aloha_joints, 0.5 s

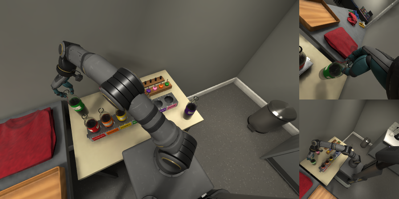R joints -36 38 -16 66 48 67 -82, 495 323 251, 0 0 -100, 0 100 0, 18, tips 12 23 104, 18 54 105, 3 53 106. Torso joints 533. Base. Camera 5 130 733, 51 -24 -83, -43 -90 0
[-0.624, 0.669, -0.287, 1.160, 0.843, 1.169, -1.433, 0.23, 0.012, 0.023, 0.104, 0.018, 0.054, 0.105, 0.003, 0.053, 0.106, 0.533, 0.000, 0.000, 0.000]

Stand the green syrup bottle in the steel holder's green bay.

[-0.484, 0.455, -0.362, 1.494, 0.852, 1.235, -1.711, 0.04, 0.013, 0.039, 0.099, 0.017, 0.044, 0.102, 0.003, 0.047, 0.103, 0.532, 0.000, 0.000, 0.000]
